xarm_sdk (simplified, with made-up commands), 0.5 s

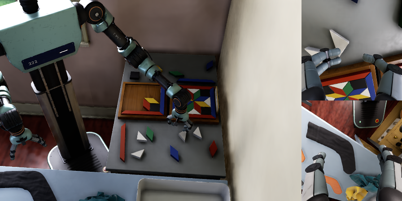R 263 -244 170, 0 0 -100, 0 100 0, 126, tips 0 -75 146, 12 74 147, -12 74 147. L 454 477 43, 0 0 -100, -83 -56 0, 48, tips 0 33 129, 12 -32 131, -12 -32 130. Base. Camera 1224 -160 1402, -56 34 -75, 53 85 -1
right.set_servo_cartesian([262.6, -243.7, 169.6, -180.0, -0.1, -180.0])
right.set_gripper_position(850)
right.move_thumb(0.0, -74.9, 145.6)
right.move_index(11.5, 73.6, 146.7)
right.move_middle(-11.5, 73.6, 146.7)
left.set_servo_cartesian([454.3, 477.2, 42.5, 179.7, -0.1, -56.3])
left.set_gripper_position(321)
left.move_thumb(0.0, 32.9, 129.4)
left.move_index(11.5, -31.9, 130.7)
left.move_middle(-11.5, -31.8, 130.5)
base.move(0.0, 0.0, 0.0)

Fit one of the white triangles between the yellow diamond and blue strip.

right.set_servo_cartesian([262.4, -243.7, 169.6, -180.0, -0.1, -180.0])
left.set_servo_cartesian([487.5, 479.8, 31.4, 179.7, 0.1, -43.3])
left.move_thumb(0.0, 32.9, 129.0)
left.move_index(11.5, -31.7, 130.7)
left.move_middle(-11.5, -31.6, 130.6)
